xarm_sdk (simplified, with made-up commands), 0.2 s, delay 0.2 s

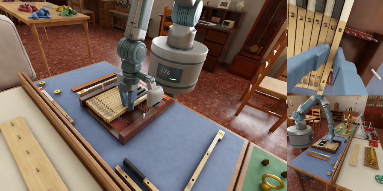R 493 -81 771, 1 3 -100, 32 95 3, 13. Base. Camera 920 119 1196, -76 -25 -60, -39 92 10
arm.set_servo_cartesian([493.3, -80.7, 770.5, 178.2, 0.3, 161.6])
arm.set_gripper_position(122)
base.move(0.0, 0.0, 0.0)

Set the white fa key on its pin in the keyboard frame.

arm.set_servo_cartesian([493.8, -79.6, 774.1, 178.2, 0.3, 161.6])
arm.set_gripper_position(245)
base.move(0.1, 0.0, 0.0)
